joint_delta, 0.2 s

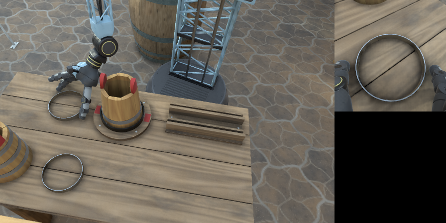R joints 37 66 13 110 6 -40 71, 744 -322 787, 64 -30 -70, -41 -91 1, 152, tips 0 -93 176, 30 124 157, 0 91 178, -30 125 157. Torso joints 620. Base. Camera 1201 246 1630, -56 -18 -81, -39 92 7

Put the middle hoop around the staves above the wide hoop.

R500509500495498496500499t500500500i500500500m500500500r500500501 B500500500
